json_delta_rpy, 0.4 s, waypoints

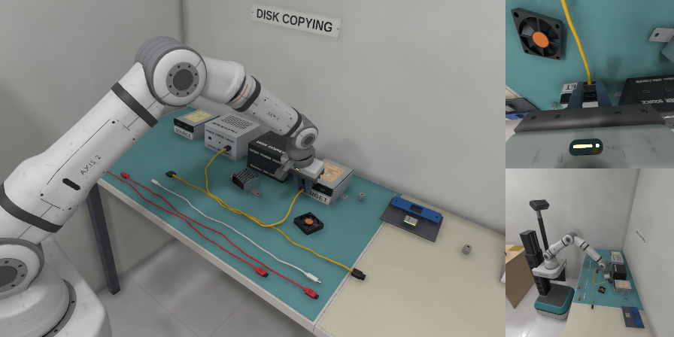R 760 -113 59, 35 4 -93, -11 99 0, 23. Base. Camera 44 -546 637, 63 56 -54, 70 -72 7

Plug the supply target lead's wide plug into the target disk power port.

{"arm": {"position": {"x": 9.6, "y": -1.6, "z": -0.6}, "rotation": {"roll": 0.1, "pitch": -0.1, "yaw": -0.3}, "grip": 0.00}, "base": {"forward": 0.3, "left": 0.0, "turn_left": 0.0}}
